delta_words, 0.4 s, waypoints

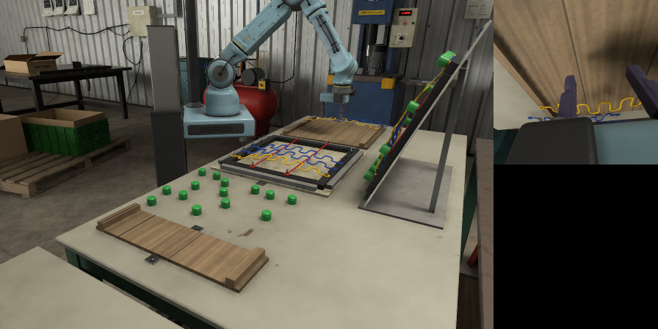R 363 298 1312, 0 100 -1, -85 1 52, 60. Base. Camera 375, 0 36 93, 100 0 0

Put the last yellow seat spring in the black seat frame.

R right 67 away 107 tipaway 0 B500500500
